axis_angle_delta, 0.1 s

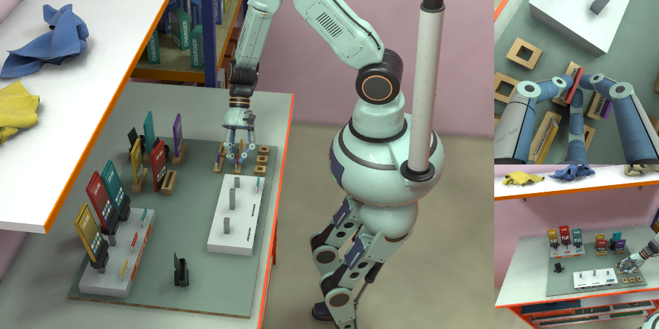R 383 5 44, 14 61 -78, 97 -23 0, 10, tips 0 -14 147, 11 6 147, -11 6 146. Base. Camera 514 1472 1231, -9 -77 -63, -99 11 0

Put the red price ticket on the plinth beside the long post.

position: 0.0 0.0 0.0; gripper: 0.4; thumb: 0.0 -0.1 0.0; index: -0.5 -0.3 0.0; middle: 0.4 -0.2 0.0
base: 0.0 0.0 0.0
